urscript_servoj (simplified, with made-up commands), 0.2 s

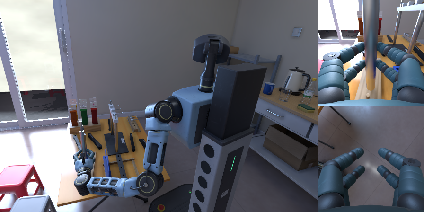R joints 47 83 -55 108 -97 58 -89, 499 -373 697, 40 17 -90, 39 -92 0, 24, tips 19 -20 131, 19 20 131, -19 20 131, -19 -20 131. L joints -28 16 43 88 129 -59 -15, 383 483 632, 97 -26 0, -26 -97 0, 15, tips 19 15 129, 19 -16 130, -19 -16 130, -19 15 130. Torso joints 470. Base. Camera -504 652 1303, 74 -53 -40, -56 -83 6
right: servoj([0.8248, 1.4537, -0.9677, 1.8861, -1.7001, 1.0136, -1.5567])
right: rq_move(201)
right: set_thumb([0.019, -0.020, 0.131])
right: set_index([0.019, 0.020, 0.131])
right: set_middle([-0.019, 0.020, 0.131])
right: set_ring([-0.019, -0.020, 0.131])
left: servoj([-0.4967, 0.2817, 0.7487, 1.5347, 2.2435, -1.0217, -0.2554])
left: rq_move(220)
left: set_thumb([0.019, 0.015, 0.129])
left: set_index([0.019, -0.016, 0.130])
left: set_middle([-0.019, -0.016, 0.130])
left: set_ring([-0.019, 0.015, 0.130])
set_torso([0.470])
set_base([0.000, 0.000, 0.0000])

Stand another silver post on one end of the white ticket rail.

right: servoj([0.8249, 1.4530, -0.9678, 1.8852, -1.7002, 1.0137, -1.5570])
right: set_thumb([0.019, -0.020, 0.130])
left: servoj([-0.5725, 0.2971, 0.7328, 1.7577, 2.2241, -0.9927, -0.1201])
left: rq_move(254)
left: set_thumb([0.019, -0.006, 0.119])
left: set_index([0.019, 0.017, 0.112])
left: set_middle([-0.019, 0.016, 0.111])
left: set_ring([-0.019, -0.017, 0.111])
set_base([0.000, 0.000, -0.0002])
